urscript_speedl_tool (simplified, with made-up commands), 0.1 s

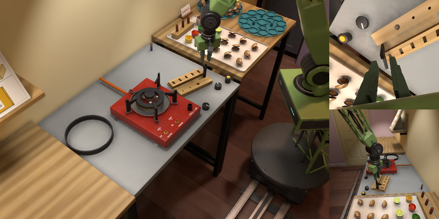R 199 1067 1338, 0 100 0, -95 0 -32, 23. Base. Camera 1998, 0 72 69, 100 0 0

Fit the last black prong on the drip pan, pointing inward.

speedl(in_tool([0.000, -0.004, 0.003, 0.00, 0.00, 0.00]), a=5)
rq_move(198)
set_base([0.000, 0.000, 0.00])
